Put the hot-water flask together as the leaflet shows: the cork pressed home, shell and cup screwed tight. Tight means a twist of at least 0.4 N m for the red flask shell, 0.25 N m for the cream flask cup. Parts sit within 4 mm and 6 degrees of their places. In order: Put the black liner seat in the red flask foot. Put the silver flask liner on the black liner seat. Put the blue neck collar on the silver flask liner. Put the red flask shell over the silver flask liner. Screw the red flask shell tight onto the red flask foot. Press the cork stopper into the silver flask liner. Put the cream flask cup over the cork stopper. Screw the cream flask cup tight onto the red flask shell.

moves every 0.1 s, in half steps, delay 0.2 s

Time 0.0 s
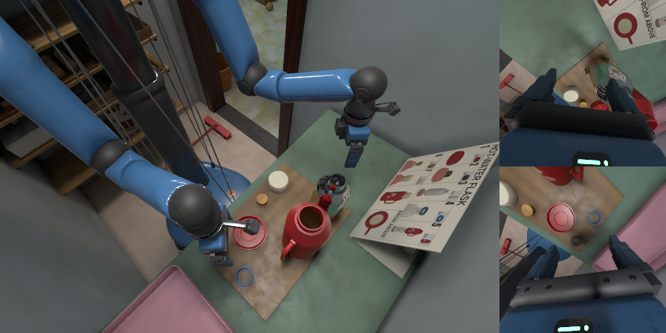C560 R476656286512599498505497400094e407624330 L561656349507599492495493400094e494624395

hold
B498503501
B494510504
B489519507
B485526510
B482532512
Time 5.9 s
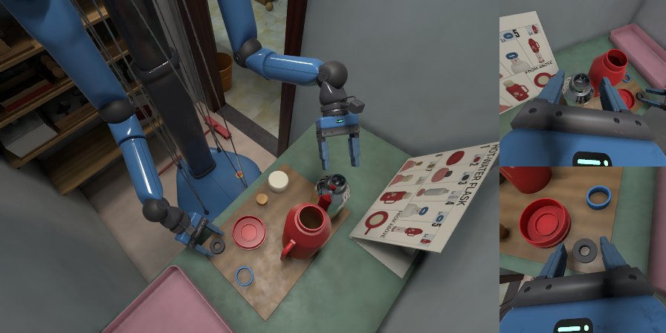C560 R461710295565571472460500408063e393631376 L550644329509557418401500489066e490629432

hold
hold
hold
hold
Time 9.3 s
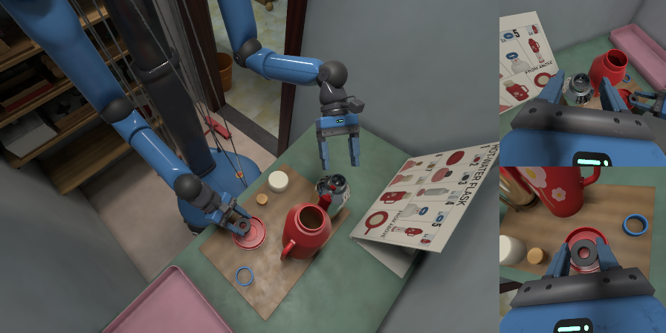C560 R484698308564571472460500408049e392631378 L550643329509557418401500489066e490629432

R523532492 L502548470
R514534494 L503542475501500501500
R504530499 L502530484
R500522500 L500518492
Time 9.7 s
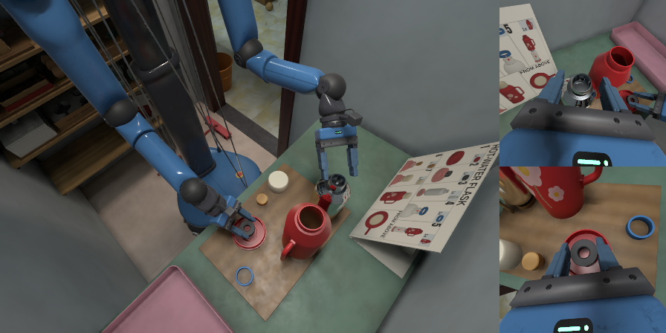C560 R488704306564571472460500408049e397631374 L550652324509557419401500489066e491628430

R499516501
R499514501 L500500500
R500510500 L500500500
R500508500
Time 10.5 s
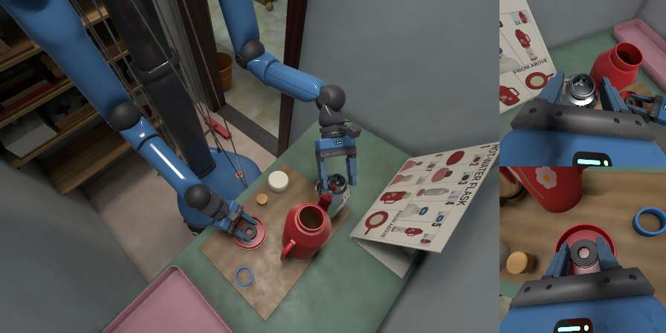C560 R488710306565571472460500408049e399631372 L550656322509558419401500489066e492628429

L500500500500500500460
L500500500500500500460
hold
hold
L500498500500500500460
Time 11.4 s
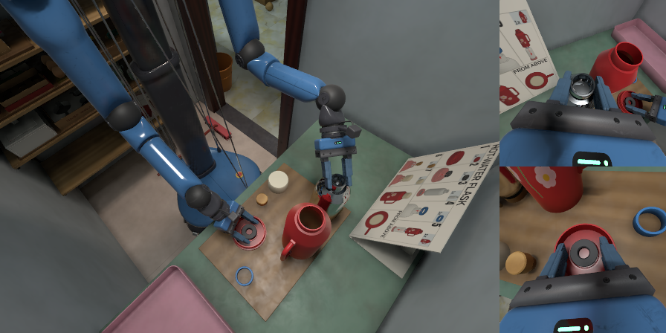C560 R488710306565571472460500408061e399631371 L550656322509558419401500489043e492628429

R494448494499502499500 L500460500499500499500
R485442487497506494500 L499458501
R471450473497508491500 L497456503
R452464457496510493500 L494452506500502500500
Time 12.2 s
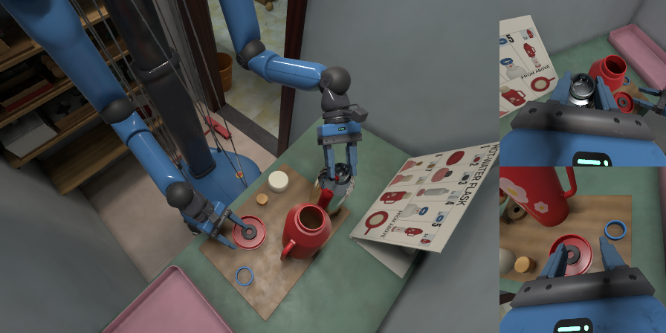C560 R476695295566565463451500413061e393631378 L547641324508558419400500490043e490628430

R427502437493512493500 L402482523497506500500
R438500446494510494500 L395490507500508500500
R454498458497508497500 L395496488500512500500
R471496473499504499500 L397502472499514501500
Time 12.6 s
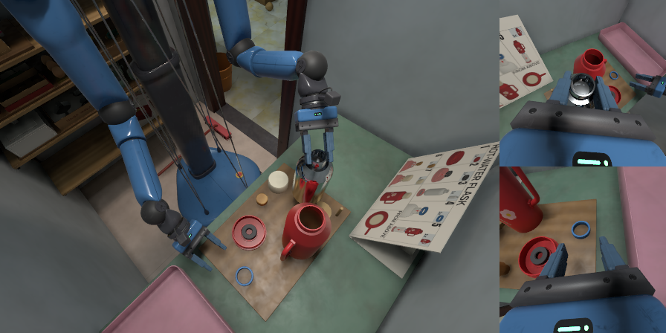C560 R459696280567559454443500418061e394631376 L529636330506558419400500494043e481631439

R485498484499502499500 L401508459499518501500
R494500494 L410510448500520500500
L416514440500522500500
L420518436500522500500
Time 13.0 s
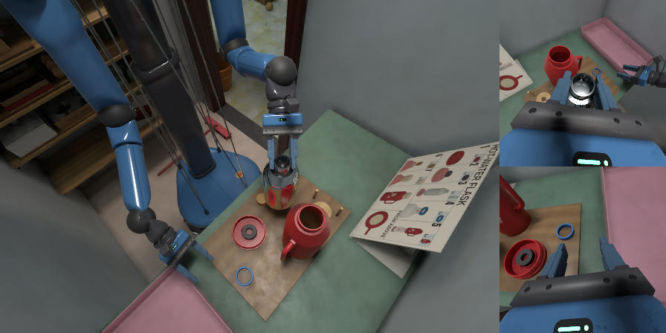C560 R453695275566557452441501419061e394631374 L506637323496558418400500505043e478631439

L433520440500518500500
L445518447500514500500
L459514459500512500500
L475508474
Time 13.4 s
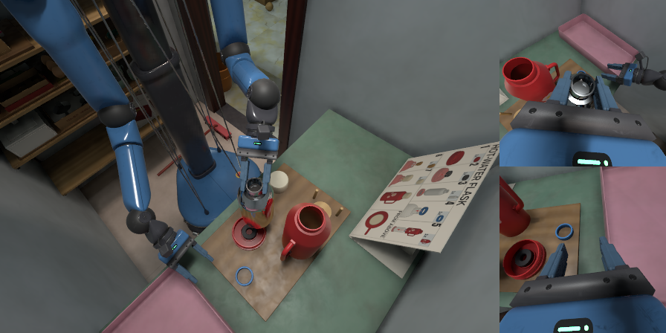C560 R453695275566557452441501419061e394631374 L489642308484558420402500520043e479630430

L487502487500504500500
L496500496
hold
hold
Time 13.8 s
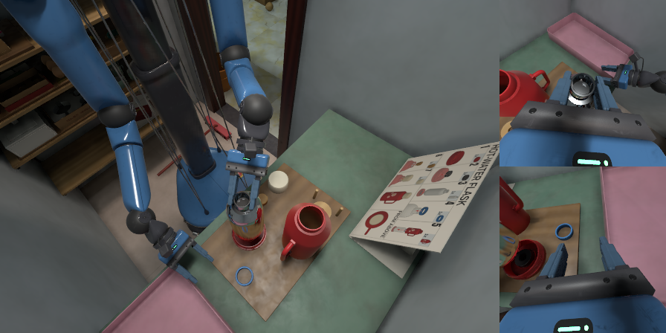C560 R453695275566557452441500419061e394631374 L485644304480558421403500524043e479629427

hold
hold
R500498500 L500518500
L499538499497498500500
L499540501
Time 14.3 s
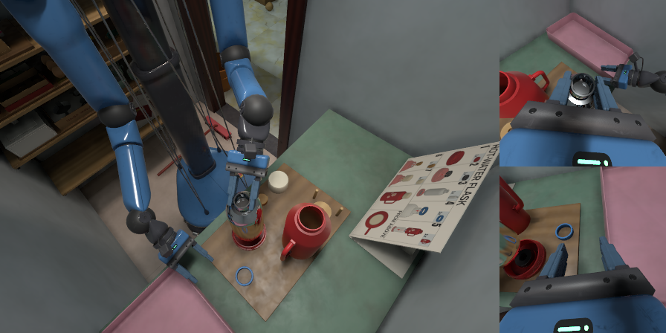C560 R453695275566557452441501419061e394631374 L485646304480558421403500524043e479629427

L500528503
L500518503
L499514501
hold
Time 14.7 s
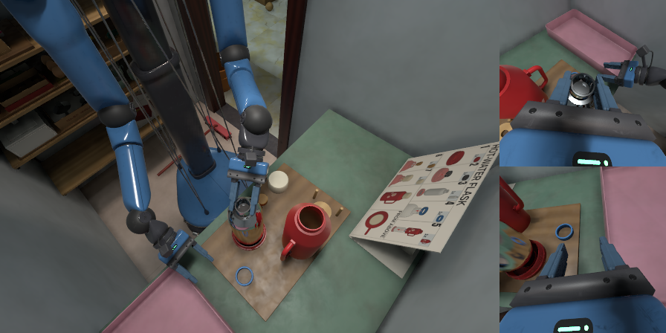C560 R453695275566557452441500419061e394631374 L485653304481557420403500523043e479629428

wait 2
R500500500500500500511 L500502500500500500540
L500502500500500500540
L500500500500500500540
L499500501500500500540
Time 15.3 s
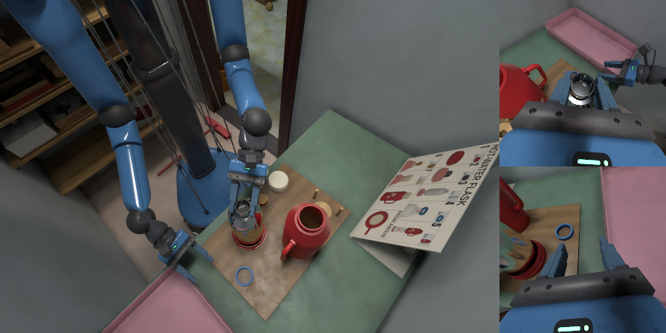C560 R453695275566557452441500419061e394631374 L485654304481557420403500523043e479629428

L500500500500500500539
hold
hold
hold
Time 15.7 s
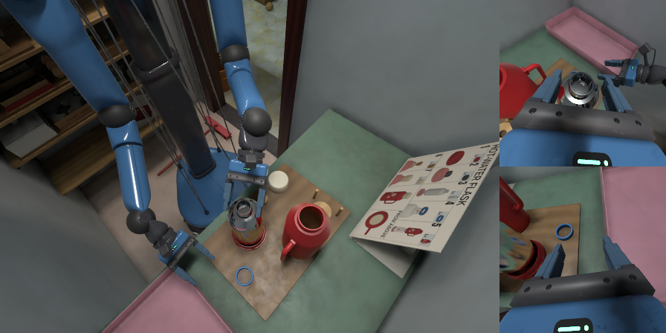C560 R453695274566557452441500419072e394631374 L485654304481557420403500523086e479629428

R513502502 L503488509
R538506502 L508466520
R564508502499498501500 L521448527497500500500
R578512502499494501500 L535442527496502501500
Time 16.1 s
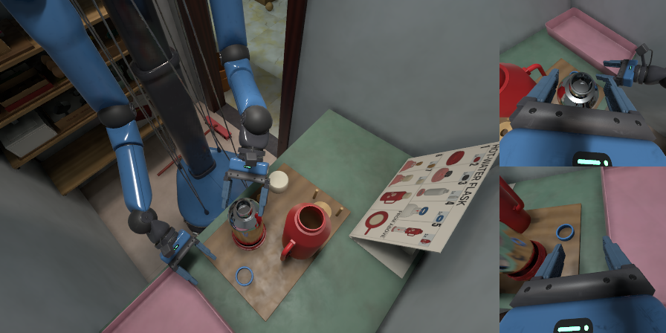C560 R457696275566557452441501419072e395631373 L486651306481557420403500523086e479630430

R578512502 L551448520494502500500
R566510502500496500500 L565460509493502501500
R549508502 L578476497493500501500
R531504500 L588492484494492500500
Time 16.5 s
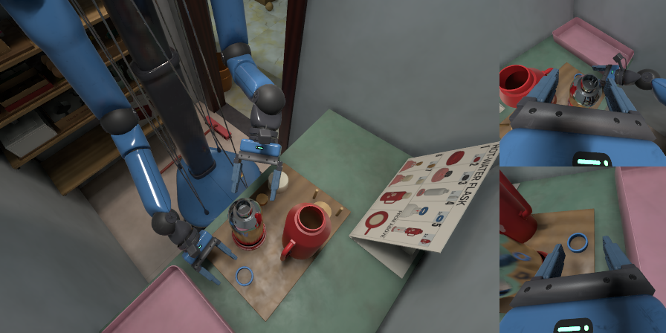C560 R474699275568557453444499417072e400630366 L496639310480553418403501525086e481630431

R517502500 L592504480499486501500
L589514480501480501500
L579516484503480500500
L567512491503484500500
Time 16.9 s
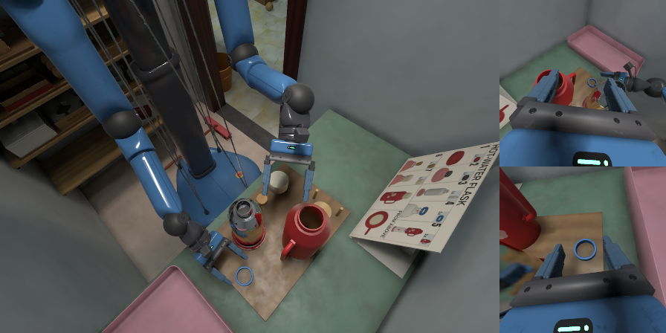C560 R478700275568557454444500417072e402630363 L519640305489552415401500513086e487628424

L551508495501490499500
L534504498500494500500
L518500499500496500500
L507500499
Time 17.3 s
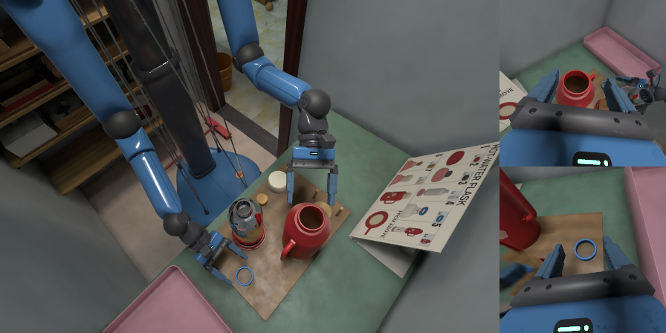C560 R478700275568557454444500417072e402630363 L528642304494553415400500507086e491626421

hold
hold
hold
hold
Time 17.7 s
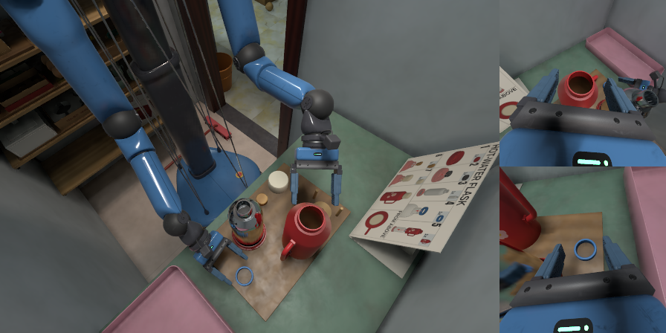C560 R478700275568557454444500417072e402630363 L529642304495553415400500506086e491626421

R511522494
R521546487501498501500
R524550485
R520542486
R513530490500500500500
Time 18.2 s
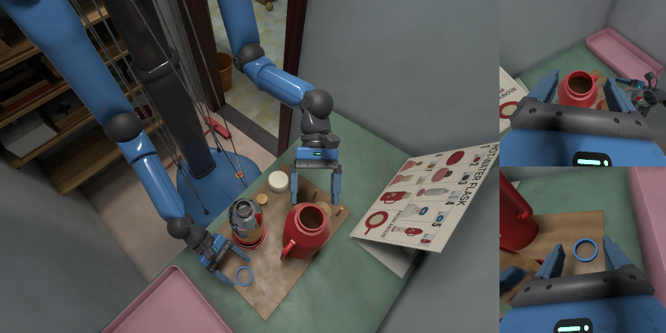C560 R481706273568558455445500417072e407627355 L529642304495553415400500506086e491626421

R507518496
R503508500
R500502500
hold
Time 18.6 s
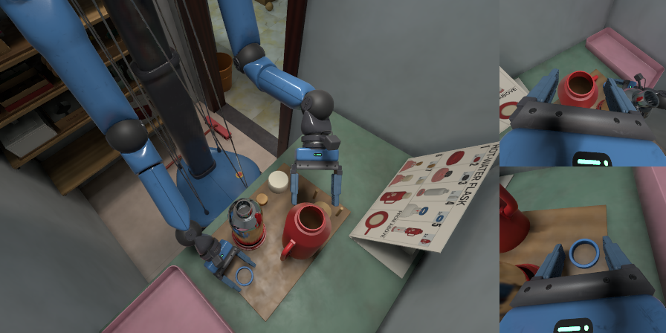C560 R484712271568558455445500417072e412624348 L529642304495553415400500506086e491626421

hold
hold
R500500500500500500460
R500498500500500500460
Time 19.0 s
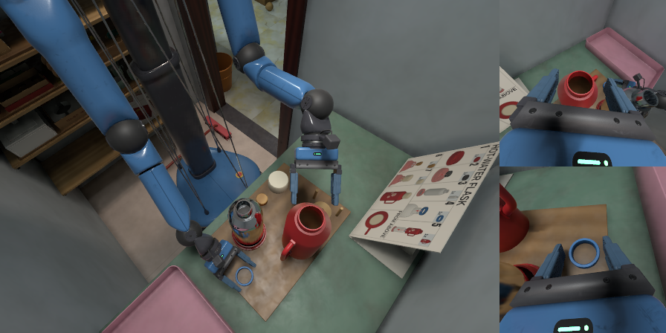C560 R484712271568558455445500417072e412624348 L529642304495553415400500506086e491626421

R500498500500500500460
hold
hold
R499500501500500500460
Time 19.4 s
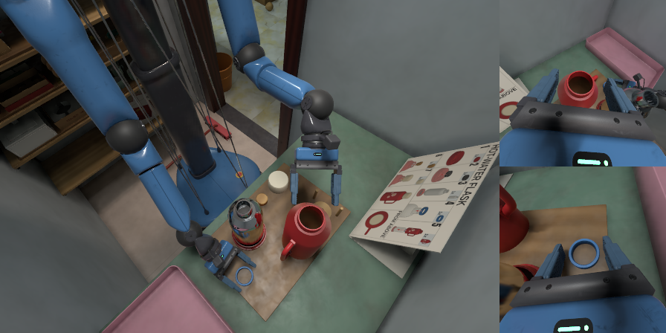C560 R484712271568558455445500417064e412624348 L529642304495553415400500506086e491626421

R500500500500500500490
R500500500500500500490
R500488503500498500490
R499468504
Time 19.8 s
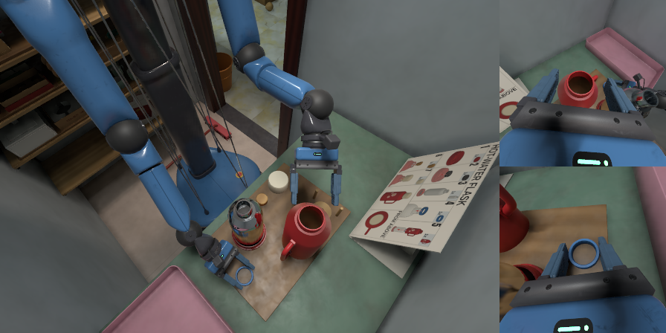C560 R484712271568558455445500417057e412624348 L529642304495553415400500506086e491626421

R487448510500494500500
R473430521500488497500
R460420528500484497500
R450414532500482500500
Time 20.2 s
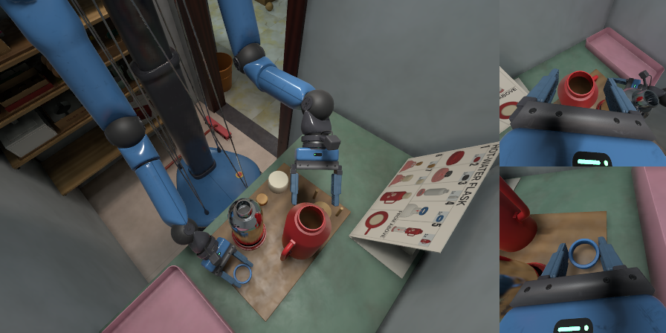C560 R481701273570558459449500414057e404629358 L529642304495553415400500506086e491626421

R447412535500482500500
R450412538500486500500
R456412543500488500500
R464410552
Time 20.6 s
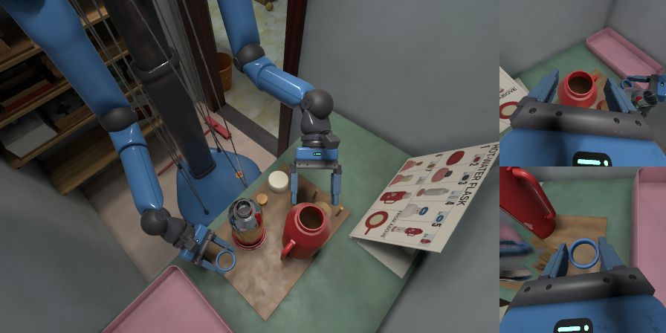C560 R470682281574558467460500408057e395631372 L529642304495553415400500506086e491626421

R475410558500498497500
R491412565500500497500
R506416569500502497500
R519422574501502499500
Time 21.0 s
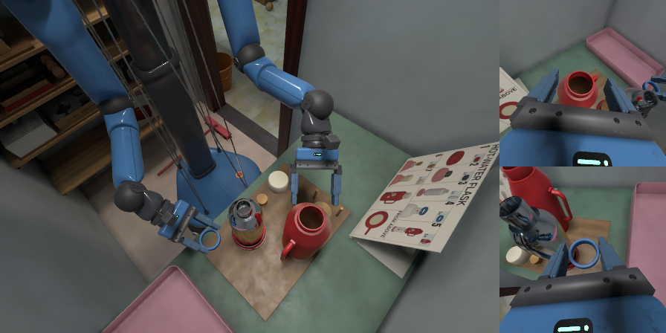C560 R464662294575558468461500408057e390631386 L529642304495553415400500506086e491626421

R528432571500502500500
R529444561
R525456548
R518470533
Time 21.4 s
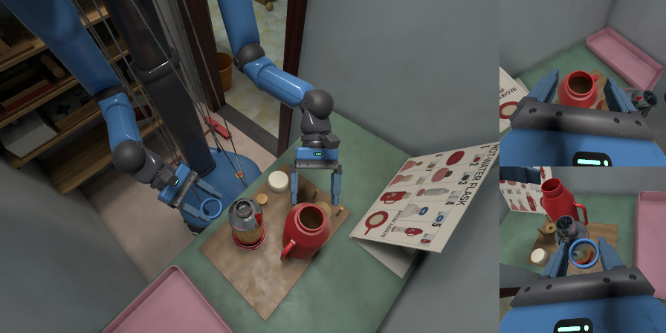C560 R469647309574558466459499409057e382629394 L529642304495553415400500506086e491626421

R511482520
hold
hold
hold
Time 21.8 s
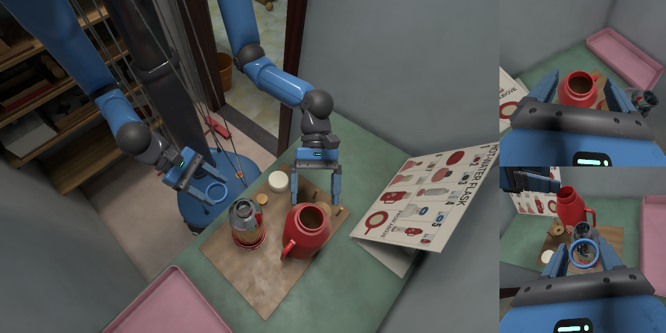C560 R472643314575558467460500408057e380629394 L529642304495553415400500506086e491626421

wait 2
R524498490 L499522487
R548498478 L499544476
R561498471 L499550473
R561500471 L499544473
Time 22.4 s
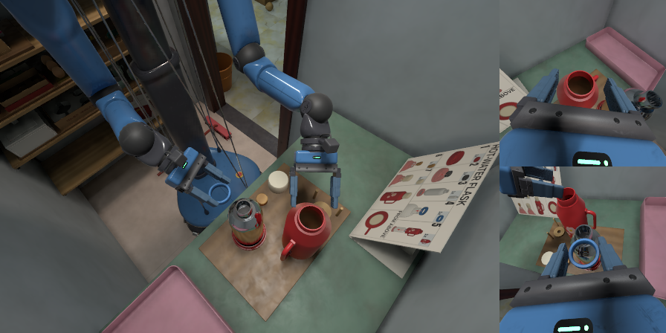C560 R477643311575558467460500409057e383630389 L529647302495553415400500506086e492625419

R550510476 L500530480
R534520486 L499518490
R516524496
R501528501 L499500501
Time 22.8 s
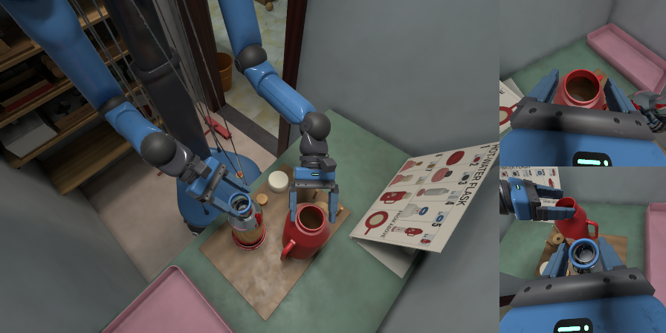C560 R488645306575558467460500408057e390631381 L529655297495553415400500506086e492624417

R499528501
R499528501
R500524500
R500518500
